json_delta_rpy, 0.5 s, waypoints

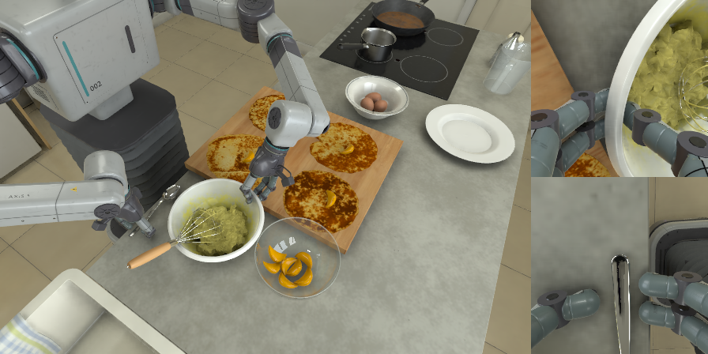R 380 -272 -1, 0 0 -100, -100 1 0, 27, tips 0 -23 129, 12 21 130, -12 21 130. L 606 -71 75, -16 -39 -91, -34 -84 42, 0, tips 0 8 146, 12 -8 146, -12 -8 146. Camera 883 -449 761, -33 52 -79, 84 54 0

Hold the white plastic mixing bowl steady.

{"right": {"position": {"x": 0.0, "y": -0.1, "z": -1.7}, "grip": 0.11, "thumb": {"thumb_x": 0.0, "thumb_y": 6.2, "thumb_z": 0.4}, "index": {"index_x": 0.0, "index_y": -8.0, "index_z": 0.4}, "middle": {"middle_x": 0.0, "middle_y": -8.0, "middle_z": 0.4}}, "left": {"position": {"x": 0.4, "y": 1.1, "z": 0.8}, "thumb": {"thumb_x": 0.0, "thumb_y": -10.6, "thumb_z": -4.8}, "index": {"index_x": 0.0, "index_y": 6.0, "index_z": -2.6}, "middle": {"middle_x": 0.0, "middle_y": 6.2, "middle_z": -2.6}}}
